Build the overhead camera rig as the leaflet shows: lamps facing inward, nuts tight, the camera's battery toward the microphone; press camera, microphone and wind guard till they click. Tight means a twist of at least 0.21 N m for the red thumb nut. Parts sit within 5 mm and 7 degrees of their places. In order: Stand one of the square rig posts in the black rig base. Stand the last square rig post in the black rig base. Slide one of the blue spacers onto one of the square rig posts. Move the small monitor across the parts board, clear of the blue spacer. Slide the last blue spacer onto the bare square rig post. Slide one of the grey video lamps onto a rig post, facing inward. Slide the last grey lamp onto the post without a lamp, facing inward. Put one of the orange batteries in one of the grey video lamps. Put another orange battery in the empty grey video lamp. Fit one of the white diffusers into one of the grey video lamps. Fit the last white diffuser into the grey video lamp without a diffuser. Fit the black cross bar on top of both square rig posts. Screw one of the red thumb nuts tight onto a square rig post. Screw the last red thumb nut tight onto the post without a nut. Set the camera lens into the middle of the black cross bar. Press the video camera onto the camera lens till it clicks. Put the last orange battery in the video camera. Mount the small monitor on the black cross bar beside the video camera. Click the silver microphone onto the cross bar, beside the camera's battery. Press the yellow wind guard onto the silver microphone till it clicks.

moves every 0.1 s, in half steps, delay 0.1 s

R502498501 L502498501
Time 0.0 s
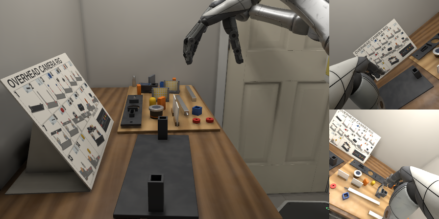C519 R554510518500600500400500502104t509490633i525612635m507613635r489613631e598487597 L531523410500600500600500498104t509510633i525388635m506387635r489387631e597523348

R503492499 L502492501
R503480499e498484499 L503480499e499484502
R503468499e498470499 L503466499e500468500
R504462500e497466501 L504462500e499464502
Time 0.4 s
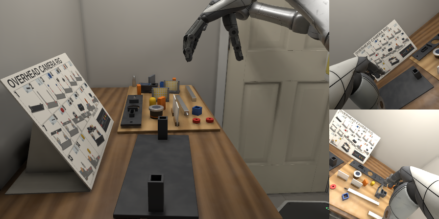C519 R554505518500600500400500502104t509490633i525612635m507613635r489613631e598484597 L531518410500600500600500498104t509510633i525388635m506387635r489387631e597519348

R504472500e498476499 L504472500e498474503
R502488501 L502486501
hold
hold
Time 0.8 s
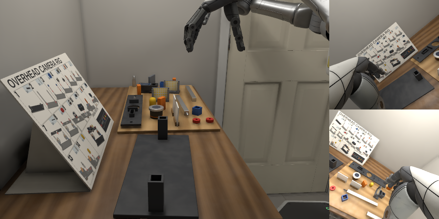C519 R554503518500600500400500502104t509490633i525612635m507613635r489613631e598480597 L531516410500600500600500498104t509510633i525388635m506387635r489387631e597515348

hold
hold
R519492483503496499500e494482490
R535486465505490499500e492460479
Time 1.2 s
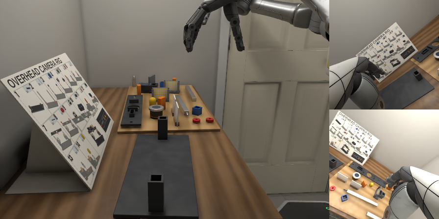C519 R556502515501600501400501499104t509490633i525612635m507613635r489613631e598478597 L531516410500600500600500498104t509510633i525388635m506387635r489387631e597515348

R548484447508486498500e486450469
R559490435509482493500e480452456
R568502428510480492500e477452449
R572516429508480491500e475458444
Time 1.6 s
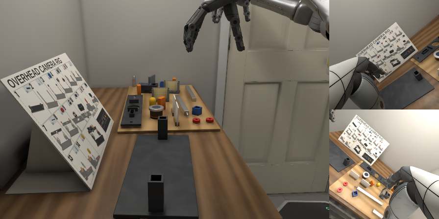C519 R568501503503600508401504488104t509490633i525612635m507613635r489613631e594467587 L531516410500600500600500498104t509510633i525388635m506387635r489387631e597515348

R572532433506482490500
R570548437505482487500
R562564446504484486500
R555576454501488487500
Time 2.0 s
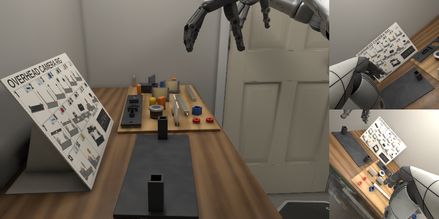C519 R582511490510598514404514475104t509490633i525612635m507613635r489613631e586466574 L531516410500600500600500498104t509510633i525388635m506387635r489387631e597515348

R550584462499490486500
R546588469499492486500
R540592475498494487500
R536596477496494486500
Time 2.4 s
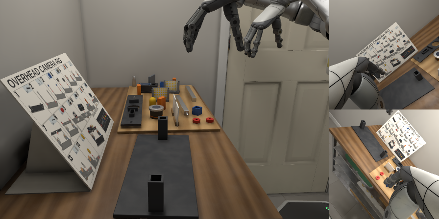C519 R593531482519597515408523470104t509490633i525612635m507613635r489613631e578477564 L531516410500600500600500498104t509510633i525388635m506387635r489387631e597515348

R533598483496496486500
R530600488495498488500
R527600490495498488500
R526600492495498488500
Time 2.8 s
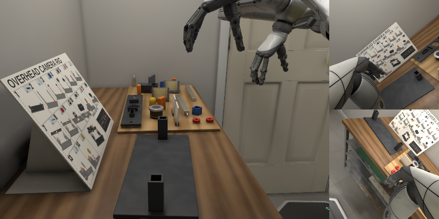C519 R599553478529595514411532467104t509490633i525612635m507613635r489613631e574494560 L531516410500600500600500498104t509510633i525388635m506387635r489387631e597515348

R524602495496500491500
R520604498496500491500
R520602498495500488500
R519604499495502488500
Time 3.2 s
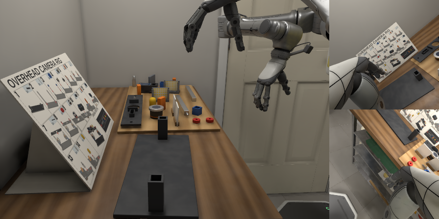C519 R604576477537592512415539465104t509490633i525612635m507613635r489613631e575513560 L531516410500600500600500498104t509510633i525388635m506387635r489387631e597515347

R515604502494502490500
R514604504494502490500
R514604504494502490500
R514604504493502491500
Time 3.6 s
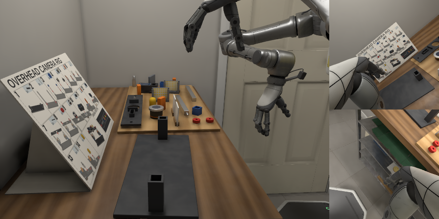C519 R608600477546588509418546465104t509490633i525612635m507613635r489613631e580530564 L531516410500600500600500498104t509510633i525388635m506387635r489387631e597515347

R510604506493504491500
R509604508494504490500
R509606508494504490500
R508604507494504490500
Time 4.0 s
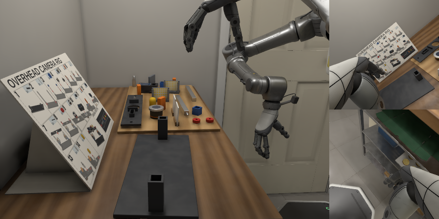C519 R610623477554584504422551465104t509490633i525612635m507613635r489613631e587544567 L531516410500600500600500498104t509510633i525388635m506387635r489387631e597515347

R507606509493504491500
R506604510493504491500
R506592510495504493500
R502576508497504494500
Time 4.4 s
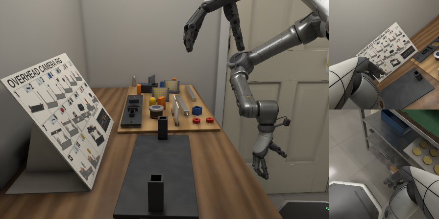C519 R612645479560580500425556465104t509490633i525612635m507613635r489613631e595555568 L531516410500600500600500498104t509510633i525388635m506387635r489387631e597515347

R502560508498504496500
R501542505497504498500
R502524504
hold
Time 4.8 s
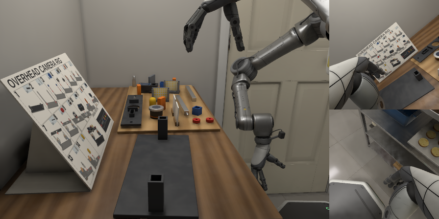C519 R613655480563578498427558465104t509490633i525612635m507613635r489613631e598560567 L531516410500600500600500498104t509510633i525388635m506387635r489387631e597515348

hold
R500498500
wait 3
R502496501
hold
